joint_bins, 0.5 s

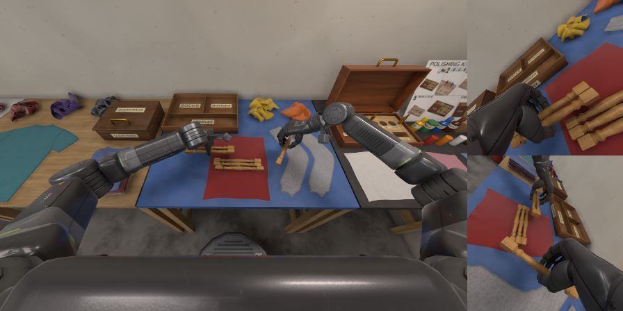R joints 52 53 -57 92 90 -61 -37, 485 -226 107, 0 1 -100, 44 90 1, 15, tips 15 32 124, 21 62 125, 4 62 125, -12 60 122, -28 60 109. L joints 53 33 -71 103 26 -77 65, 497 105 70, 0 0 -100, -100 2 0, 34, tips 15 -16 124, 21 -65 126, 4 -66 125, -12 -66 122, -28 -61 109. Torso joints 361. Base. Head 0 54. Camera 67 -1 623, 58 0 -82, 0 -100 0

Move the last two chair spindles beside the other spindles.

128 128 128 128 128 128 128 0 128 128 128 128 128 128 128 128 128 128 128 128 128 128 128 126 88 119 126 110 98 147 51 128 128 128 128 128 128 128 128 128 128 128 128 128 128 128 128 128 128 128 128 128
